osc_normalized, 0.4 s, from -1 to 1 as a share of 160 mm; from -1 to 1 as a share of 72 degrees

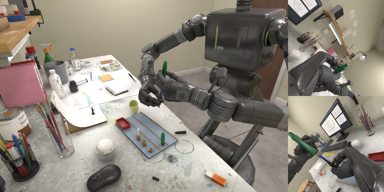R 507 -8 142, -8 97 -22, 100 9 3, 6, tips 16 36 125, 23 58 125, 6 56 125, -10 43 56, -22 42 51. L 508 27 271, -30 -94 14, -95 30 -7, 13, tips 15 -32 124, 24 -61 125, 6 -60 126, -10 -43 56, -22 -42 51. Base. Camera 898 478 511, -48 -73 -48, -82 57 -4

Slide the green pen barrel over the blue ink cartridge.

[0.000, 0.000, 0.000, 0.000, 0.000, 0.000, 1.00, 0.000, 0.000, 0.000, 0.000, 0.000, 0.000, 0.000, 0.000, 0.000, 0.000, 0.000, 0.000, 0.000, 0.000, 0.000, 0.023, 0.002, -0.052, -0.024, -0.007, 0.000, 1.00, 0.000, 0.000, 0.000, 0.000, 0.000, 0.000, 0.000, 0.000, 0.000, 0.000, 0.000, 0.000, 0.000, 0.000, 0.000, 0.000, 0.000, 0.000]
